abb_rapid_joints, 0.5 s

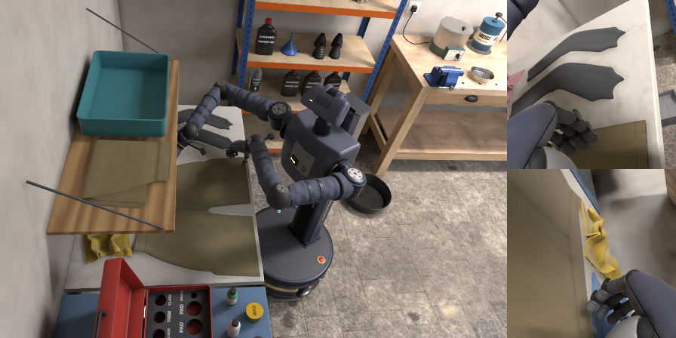R joints 71 74 -77 109 50 -38 11, 601 -352 845, 41 -23 -88, 80 55 23, 50, tips 15 14 124, 21 79 125, 4 80 125, -12 80 122, -28 82 109. L joints 98 -8 -93 108 76 -52 35, 265 -231 870, 0 0 -100, -3 100 0, 50, tips 15 -15 124, 21 -79 125, 4 -80 126, -12 -80 122, -28 -82 109. Torso joints 552. Base. Camera 1112 750 2204, -47 -49 -73, -80 58 13
T_ROB_R: MoveAbsJ [71.4,73.5,-77.4,108.5,50.4,-38.4,11.2], vmax, fine, tool0;
T_ROB_R: g_MoveTo 50.1;
T_ROB_R: Set_thumb [15.3,14.4,124.0];
T_ROB_R: Set_index [21.0,79.3,125.2];
T_ROB_R: Set_middle [4.1,79.7,124.8];
T_ROB_R: Set_ring [-12.4,80.1,121.7];
T_ROB_R: Set_little [-27.8,81.8,109.3];
T_ROB_L: MoveAbsJ [98.0,-7.8,-92.7,108.2,76.2,-52.1,35.0], vmax, fine, tool0;
T_ROB_L: g_MoveTo 49.8;
T_ROB_L: Set_thumb [15.0,-14.6,124.0];
T_ROB_L: Set_index [21.0,-79.2,125.1];
T_ROB_L: Set_middle [4.1,-79.5,125.5];
T_ROB_L: Set_ring [-12.4,-80.3,121.6];
T_ROB_L: Set_little [-27.7,-81.8,109.2];
Set_torso [551.7];
Set_base [0.0,0.0,0.0];

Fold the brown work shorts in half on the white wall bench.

T_ROB_R: MoveAbsJ [74.9,72.6,-81.5,105.5,52.9,-36.5,8.9], vmax, fine, tool0;
T_ROB_R: g_MoveTo 50.4;
T_ROB_R: Set_thumb [15.0,14.1,123.9];
T_ROB_R: Set_index [21.0,79.4,125.2];
T_ROB_R: Set_ring [-12.5,79.9,121.7];
T_ROB_R: Set_little [-27.6,82.1,109.2];
T_ROB_L: MoveAbsJ [91.7,-11.7,-91.8,105.2,71.4,-55.1,34.2], vmax, fine, tool0;
T_ROB_L: Set_thumb [14.8,-14.2,123.9];
T_ROB_L: Set_index [20.9,-78.8,125.1];
T_ROB_L: Set_middle [4.1,-79.7,124.8];
T_ROB_L: Set_ring [-12.4,-80.1,121.6];
T_ROB_L: Set_little [-27.5,-82.1,109.2];
